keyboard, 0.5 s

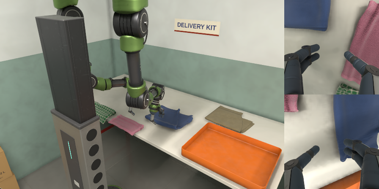R 94 818 1309, 22 94 26, 61 -34 72, 56, tips 0 -37 146, 12 36 146, -12 36 146. L -60 817 1439, 22 94 26, -61 34 -72, 57, tips 0 38 145, 12 -36 146, -12 -36 146. Base. Camera 1704, -1 43 90, 100 2 0

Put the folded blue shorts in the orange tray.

R> s1 L> s1 B 45 -94 2.0
